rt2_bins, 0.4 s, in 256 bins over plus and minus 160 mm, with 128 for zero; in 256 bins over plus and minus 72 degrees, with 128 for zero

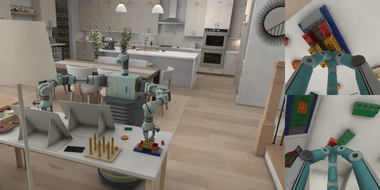R 566 -449 105, 0 0 -100, -100 8 0, 0, tips 0 -8 147, 6 4 148, -6 4 147. L 586 414 94, -6 1 -100, 100 1 -6, 0, tips 0 7 147, 6 -4 147, -6 -4 147. Base. Camera 1898 772 833, -91 -29 -29, -31 95 5

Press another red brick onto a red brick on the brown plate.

0 128 128 128 128 128 128 255 128 128 128 128 128 128 128 128 128 128 128 125 128 128 128 255 128 128 128 128 128 128 128 128 128 128 128 128
